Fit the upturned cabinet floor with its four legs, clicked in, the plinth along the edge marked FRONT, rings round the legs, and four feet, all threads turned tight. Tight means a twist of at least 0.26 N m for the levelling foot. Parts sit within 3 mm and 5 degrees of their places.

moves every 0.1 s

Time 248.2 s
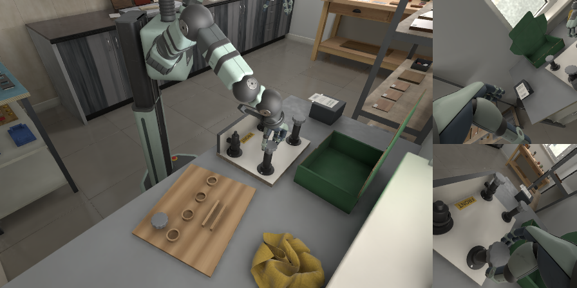C540 R545633407489598487562517576052t513507604i520571606m505571605r492534556e488546430 L562562532500600501413500550081t513510603i518411604m503411605r489410602e492522595

R497499503500442500500
R497500502500445500500
R497500501500456500500
R497499501500468500500
R497498502500483500500
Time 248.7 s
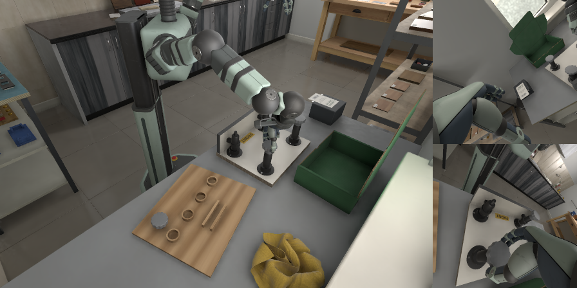C540 R545634407502598483487518598052t513507604i520571606m505571605r492534556e495561426 L562562532500600501413500550081t513510603i518411604m503411605r489410602e492522595

hold
hold
R499499502500500500500
hold
Rt500502500i500499500m500498500
R498500502500502500500t500505500i500496500m500495500
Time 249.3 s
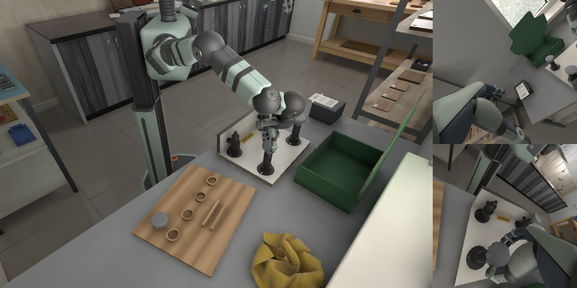C540 R545633407502598483485517597051t513507604i520571606m505571605r492534556e496562426 L562562532500600501413500550081t513510603i518411604m503411605r489410602e492522595

R498500502500503499500t500505500i500496500
R498500502500503499500t500501500i500495500m500495500
R498500502500503500500i500495500m500501500
R498499502500503500500i500495500m500501500
R499499501500503500500t501507500i500498500m500497500
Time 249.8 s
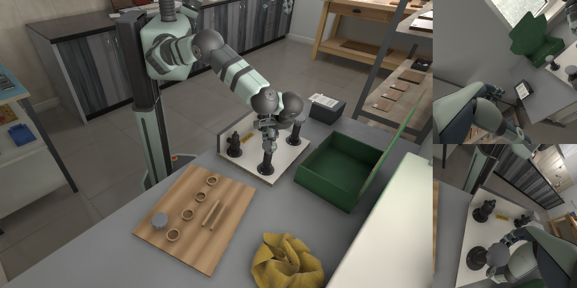C540 R545634407502599483491517598047t512508604i520566606m505568605r492534556e495560426 L562562532500600501413500550081t513510603i518411604m503411605r489410602e492522595

R499499501500503500500t502521497i499492499m500490498r500500498
R499499501500505500500t503533493i498486497m500484496
R499499502500515500500t504535490i498483496m500484495r500500497
R500499502499526500500t505536490i498482496m499482495
R500499502499538500500i498482496r500500498
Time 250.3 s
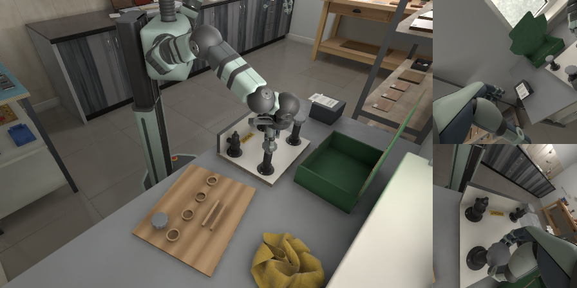C540 R545634407498598483513517598042t511511604i520565605m505566605r492534553e494557427 L562562532500600501413500550081t513510603i518411604m503411605r489410602e492522595

R500499501500547500500r500500498
R500500501500551500500t505536489r500500498
R500500500500552500500e485475510
R500499500500553501500r500500498
R499500500500552501500
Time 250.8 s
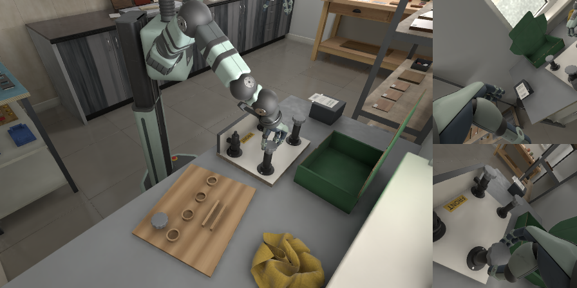C540 R546634407485599492586517548042t511511604i520565605m504566605r492534550e486543432 L562562532500600500413500550081t513510603i518411604m503411605r489410602e492522595

R499500500499552501500
R498500500499552501500t506535489r500501498
R497500500500553501500
R497500500500553501500
R497500500500552501500
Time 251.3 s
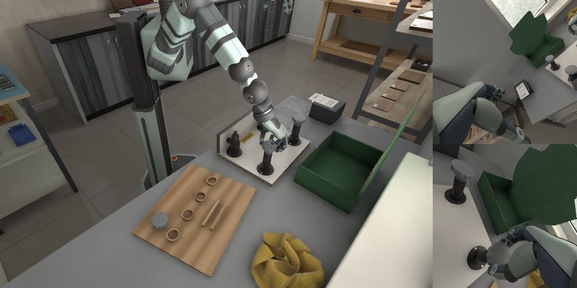C540 R545634406485599508589517457042t512511604i520565606m504566605r492535548e486535442 L562562532500600501413500550081t513510603i518411604m503411605r489410602e492522595

R497500501500552501500i498481495r500501499
R497501502500552501500
R497501502500553501500
R496502502501552501500
R496503502501551501500
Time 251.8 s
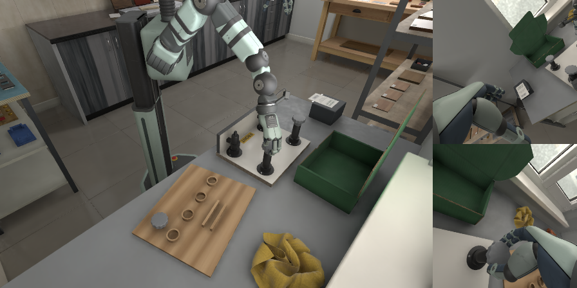C540 R545634406498599517516517403042t514512604i521566605m504566605r492536547e496536452 L562562532500600500413500550081t513510603i518411604m503411605r489410602e492522595

R497503503501548501500
R497504503501542501500
R497505503501535500500
R497505503501530500500
R497505503502527501500
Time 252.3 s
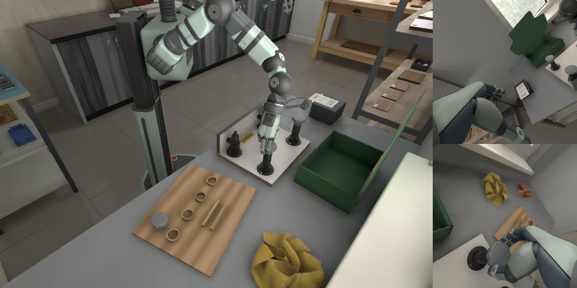C540 R545634406510599514452517414042t511511604i521565605m505566605r492536547e504543454 L562562532500600500413500550081t513510603i518411604m503411605r489410602e492522595

R497505504502526501500
R497505504502527501500
R496504504501526501500
R497504505501520501500t512535490i496483496m499482494
R497504505501514501500t515535490
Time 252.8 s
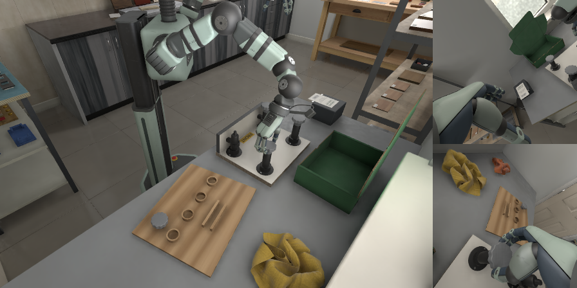C540 R545635406516598508417518446040t504512603i522563605m506566605r492536547e508550452 L562562532500600501413500550081t513510603i518411604m503411605r489410602e492522595

R497503504502511501500
R497503504501510501500t517535490i495483496m499482494
R498503504501510501500
R499499501500498500500t518535489
Rt520535489i496482496
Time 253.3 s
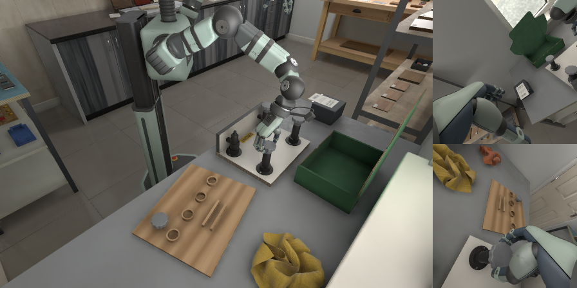C540 R545635406517598508413519455040t505512603i521564605m506566605r492536547e509551451 L562562532500600500413500550081t513510603i518411604m503411605r489410602e492522595

hold
hold
hold
R499499500500500501500t513524496i497487498m499488497
R499499500500499501500t503506500i499497500m500497500
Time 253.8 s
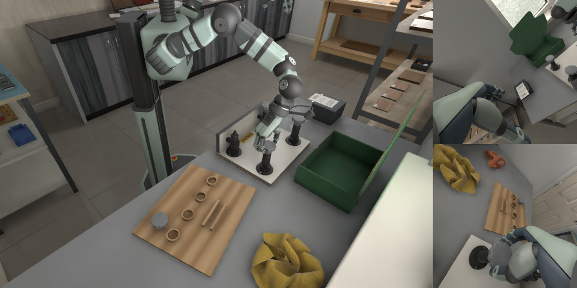C540 R545635406517598508415519451041t508512604i521565605m505566605r492536547e508550451 L562562532500600500413500550081t513510603i518411604m503411605r489410602e492522595

R500499500500498501500t499500500i500501500m501500500
R500499501500498501500t499500500m501500500
R500499501500497501500t501500500i500501500m500501500
R500499501500495500500t501500500
R500498501500493500500t501497500i500503500m500503500
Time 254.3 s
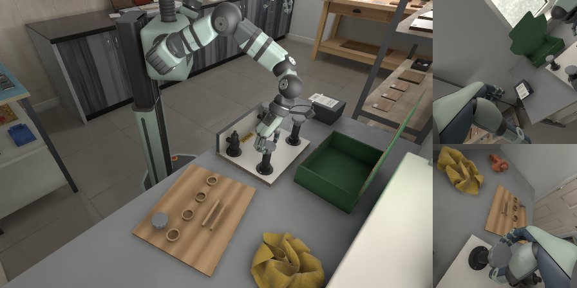C540 R545634406516598509418518446046t507509604i521567606m505568606r492536547e508549452 L562562532500600501413500550081t513510603i518411604m503411605r489410602e492522595

R499496501500492500500t503493500i500507500m500507499r500499503
R499490501500494500500t504492500i499510499m501511498r500499504
R497484500499496500500t504494500i499508500m500509499r500500506
R488483494498493501500i499504500m500503500r500499505
R477486487497488501500m500499500r500499504
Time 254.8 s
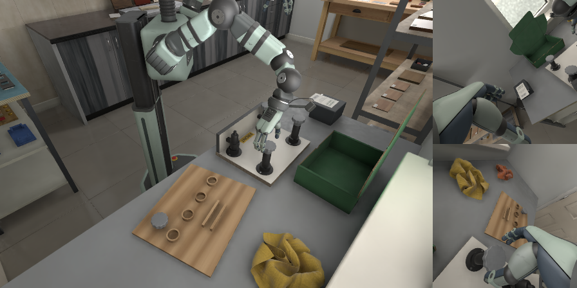C540 R543629405514599509425517436065t511501604i520577605m505579605r492535552e505545453 L562562532500600500413500550081t513510603i518411604m503411605r489410602e492522595

R466489480497488501500t501500500m500498500r500499503
R459492475497489501500
R456495472497491501500
R455496472498492501500
R455497472498493501500
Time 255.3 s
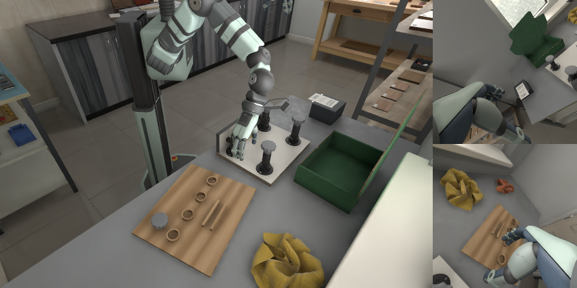C540 R525626393511599507437513423064t512501604i520577605m505578605r492534555e491535447 L561562532500600500413500550081t513510603i518411604m503411605r489410602e492522595

R456498473498493501500
R456498473498493501500
R455498473498492501500
R456499473498491501500e477496490
R456500473498491501500e486497496
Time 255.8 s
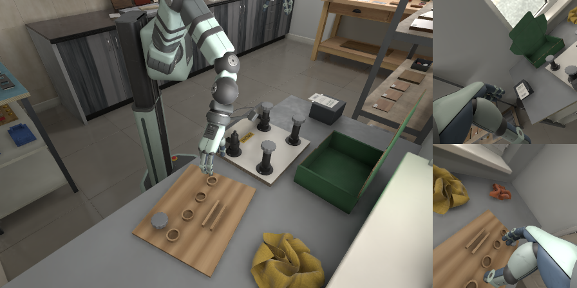C540 R501626378508599506448509415064t512501604i520577605m505578605r492534555e476531440 L562562532500600500413500550081t513510603i518411604m503411605r489410602e492523595

R455501472498491501500e496498499
R456502472497491501500e502501498
R456505473497491502500e504507493
R457509474498491502500e506512487
R458515475498489501500e505517481
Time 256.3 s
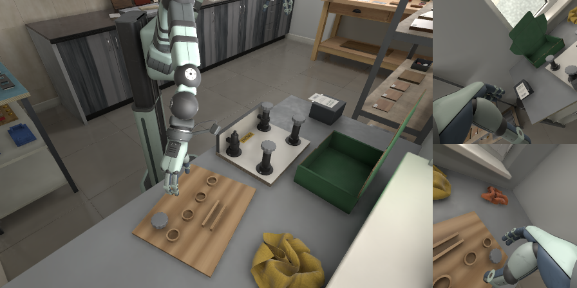C540 R475629361504600503465505406064t512501604i520577605m505578605r492534555e476533437 L562562532500600500413500550081t513510603i518411604m503411605r489410602e492523595

R461520476497487501500e496520474
R469526482497487502500e488520472
R477529487498488502500
R486528493498490502500
R493524497498492501500
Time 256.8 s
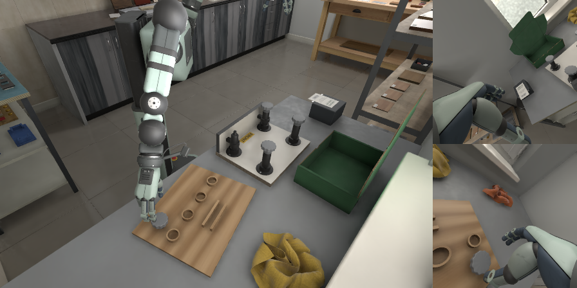C540 R460643351500600500487500401064t512501604i520577605m505578605r492534555e472543424 L561562532500600501413500550081t513510603i518411604m503411605r489410602e492522595

R498518500499495501500
R499512501
R499506501
R499501501
hold
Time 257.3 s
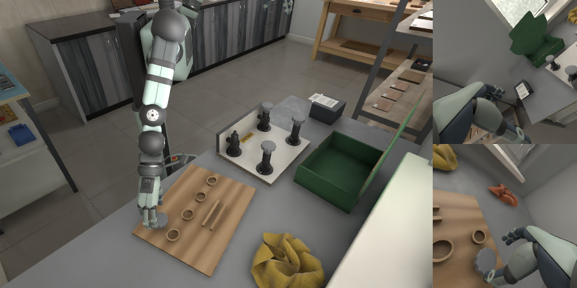C540 R460649351499600499491499400064t512501604i520577605m505578605r492534555e471547421 L562562532500600500413500550081t513510603i518411604m503411605r489410602e492522595

hold
R499505503t500506500i500497500m500496500
R500512504t500507500i500495500m500495500
R499517504t500507500i500495500m500495500
R499518502t500506500i500495500m500495500
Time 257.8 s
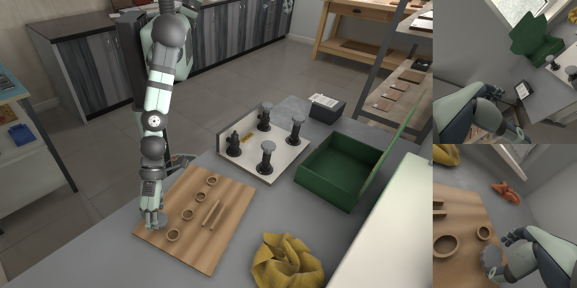C540 R460654352499600499491499400052t512508604i520573605m505572605r492534555e471550419 L562562532500600501413500550081t513510603i518411604m503411605r489410602e492522595

R499515502t500505500i500495500m500495500
R499510502t500505500i500495500m500495500
R499505502t500499500i500495500m500495500
Ri501500500m500498500
R500500501t501507500i500498500
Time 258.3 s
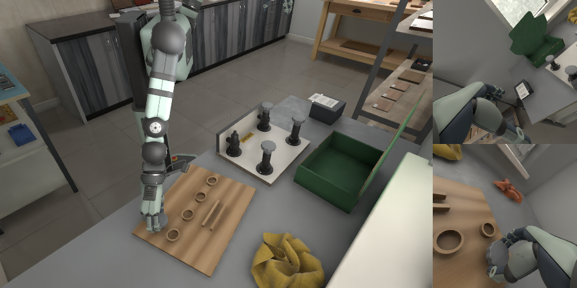C540 R460658352499600499491499400046t512509604i520568605m505567605r492534555e471553417 L562562532500600500413500550081t513510603i518411604m503411605r489410602e492522595

R500499501t501515499i499495500m500497500r500500498
Rt502520497i499492499m500494499
R499499501t501517497m500493498r500500497
Rt501517497i499489499m500491498
Rr500500498
Rr500500498
Rr500500498
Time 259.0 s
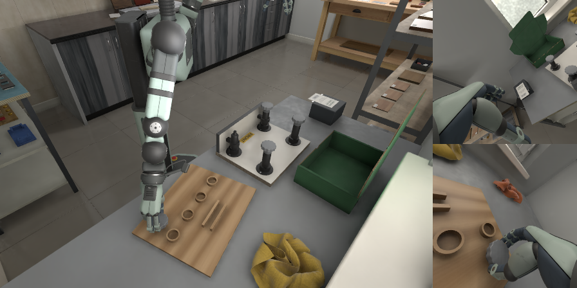C540 R460658352499600499491499400042t513513604i520568606m505567605r492534551e471553417 L562562532500600501413500550081t513510603i518411604m503411605r489410602e492522595

hold
R500499500r500500498
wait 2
Rr500501498
hold
R499496501500499500500
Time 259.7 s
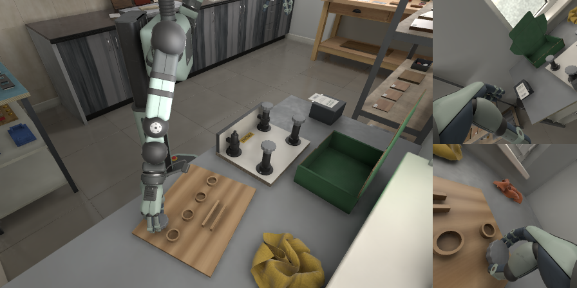C540 R460658352499600499491499400042t513513604i520568606m505567605r492535548e471553417 L562562532500600501413500550081t513510603i518411604m503411605r489410602e492522595

R499489501500497500500
R500482502500493499500r499501500
R499476502500489500500
R500473503500485500500e504489509
R502471505500482500500e504490509
